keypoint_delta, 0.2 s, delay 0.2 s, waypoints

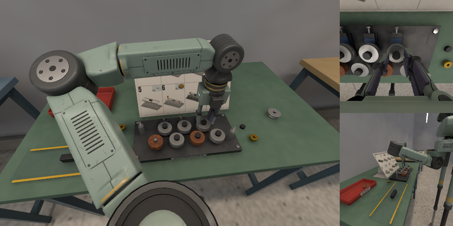R 131 404 333, 0 100 0, 99 0 12, 35. Base. Head -7 49. Camera 495, 0 75 66, 100 0 0

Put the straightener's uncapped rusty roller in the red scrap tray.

R480483490473500497527501502 B501500500
